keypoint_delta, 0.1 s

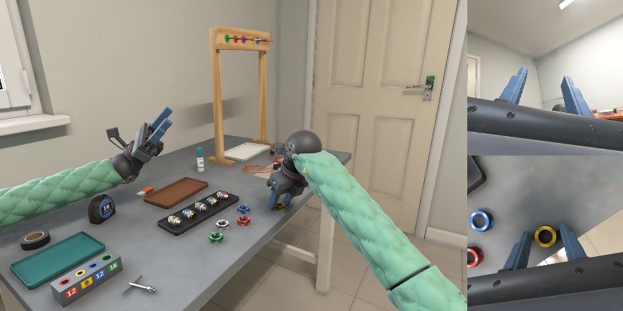R 121 391 748, -21 91 36, 86 0 50, 45. L -179 130 739, 69 -71 -14, 15 32 -93, 54. Camera 408, -1 31 95, 100 3 0

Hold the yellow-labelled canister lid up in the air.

R500500500534499520465499479 L500500500
